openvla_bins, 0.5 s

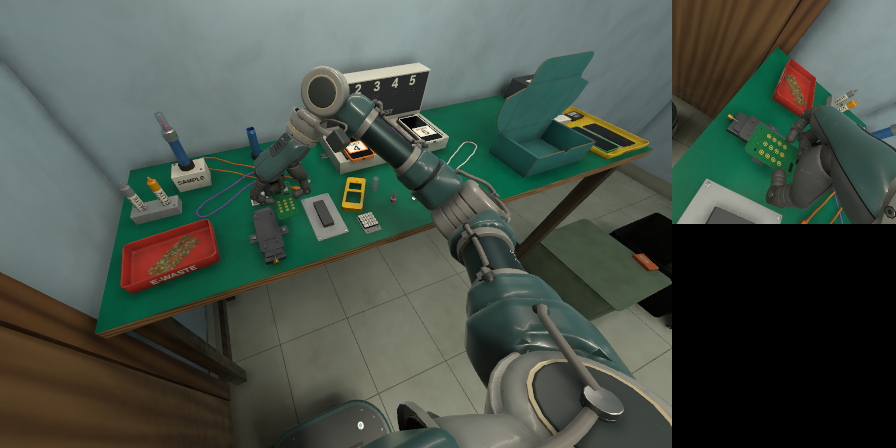R -107 -46 521, 0 65 76, -93 28 -24, 23, tips 17 20 107, 16 73 108, 7 44 65, -10 42 57, -22 41 52. Camera 454, 0 -65 -76

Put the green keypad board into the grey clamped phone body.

98 163 147 128 127 128 21 128 128 128 128 128 128 128 128 128 128 128 128 128 128 128
